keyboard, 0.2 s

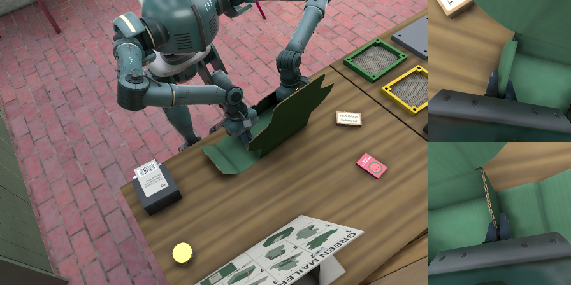R 35 934 583, 25 91 -34, -82 1 -58, 3. L 209 923 714, 17 96 -23, -80 0 -60, 9. Base. Camera 957, -8 84 54, 100 9 0

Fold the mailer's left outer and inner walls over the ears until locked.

R> z15 L> d1 f10 x2
